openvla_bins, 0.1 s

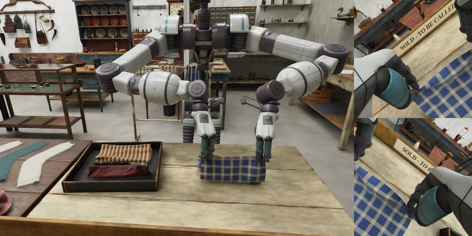R 116 143 935, 1 94 35, 3 35 -94, 0, tips 22 50 152, 30 68 154, 6 66 152. L 321 148 906, 2 94 35, 24 -35 91, 0, tips 22 -49 151, 30 -68 154, 6 -66 152. Base. Camera 1402, -2 -93 -36

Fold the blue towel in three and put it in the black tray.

127 114 125 128 128 128 0 128 128 128 128 128 128 128 128 128 127 114 126 128 128 128 0 128 128 128 128 128 128 128 128 128 128 128 128
